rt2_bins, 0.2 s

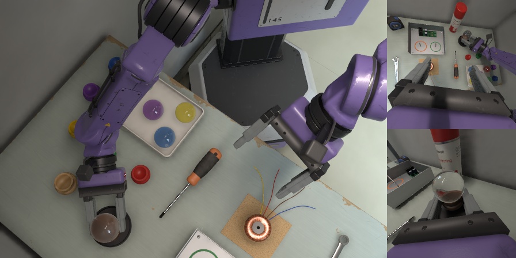R 555 -505 45, 94 -3 -35, -3 -100 0, 51. L 521 -198 300, 25 -60 -76, -84 -53 14, 94. Camera 657 -332 971, -30 4 -95, 14 99 0

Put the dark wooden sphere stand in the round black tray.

0 128 129 121 128 128 128 144 128 128 128 128 128 128 0
